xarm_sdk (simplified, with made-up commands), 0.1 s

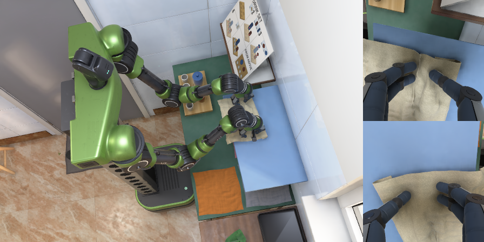R 586 -107 367, 0 0 -100, -100 7 0, 42, tips 0 -30 145, 12 29 147, -12 30 147. L 584 70 366, -1 0 -100, 100 9 -1, 21, tips 0 18 144, 12 -20 146, -12 -20 146. Base. Camera 350 -612 1825, -6 40 -91, 98 -16 -13
right.set_servo_cartesian([585.9, -106.9, 367.1, 179.8, -0.2, -94.2])
right.set_gripper_position(285)
right.move_thumb(0.0, -29.8, 145.4)
right.move_index(11.5, 29.2, 146.8)
right.move_middle(-11.5, 29.9, 146.7)
left.set_servo_cartesian([584.4, 70.0, 366.0, -179.2, 0.0, 95.0])
left.set_gripper_position(139)
left.move_thumb(0.0, 17.7, 144.1)
left.move_index(11.5, -19.7, 145.7)
left.move_middle(-11.5, -20.3, 145.7)
base.move(0.0, 0.0, 0.0)

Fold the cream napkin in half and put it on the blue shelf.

right.set_servo_cartesian([584.9, -107.1, 365.4, 183.7, -0.2, -94.2])
right.set_gripper_position(289)
right.move_thumb(0.0, -29.9, 145.6)
right.move_index(11.5, 31.2, 146.9)
right.move_middle(-11.5, 29.9, 147.7)
left.set_servo_cartesian([583.6, 69.8, 364.2, -183.7, 0.1, 95.0])
left.set_gripper_position(160)
left.move_thumb(0.0, 20.0, 145.2)
left.move_index(11.5, -19.9, 146.1)
left.move_middle(-11.5, -21.2, 146.2)
base.move(0.2, 0.0, 0.0)
